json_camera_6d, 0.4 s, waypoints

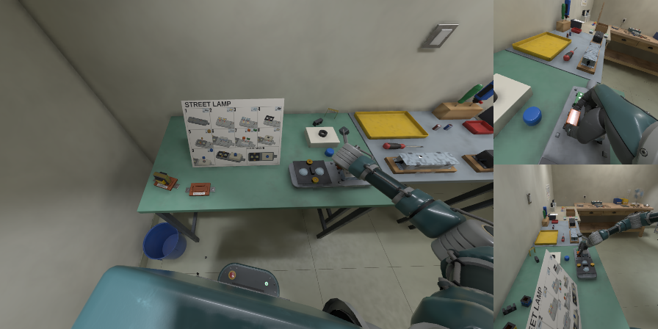R 436 -6 736, 0 18 98, 100 -3 0, 17, tips 16 23 124, 15 66 125, 6 45 63, -10 42 56, -22 42 51. Base. Camera 1512, 0 -57 -82
{"arm": {"position": [0.436, -0.006, 0.736], "rotation": [-0.031, -0.983, 0.182, 1.000, -0.031, 0.001], "gripper": 0.017, "thumb": [0.016, 0.023, 0.124], "index": [0.015, 0.066, 0.125], "middle": [0.006, 0.045, 0.063], "ring": [-0.010, 0.042, 0.056], "little": [-0.022, 0.042, 0.051]}, "base": [0.000, 0.000, 0.000]}

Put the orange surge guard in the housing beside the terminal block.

{"arm": {"position": [0.435, -0.004, 0.739], "rotation": [-0.031, -0.983, 0.183, 1.000, -0.031, -0.001], "gripper": 0.002, "thumb": [0.019, 0.057, 0.111], "index": [0.021, 0.035, 0.112], "middle": [0.006, 0.045, 0.063], "ring": [-0.010, 0.042, 0.056], "little": [-0.022, 0.042, 0.052]}, "base": [0.000, 0.000, 0.000]}
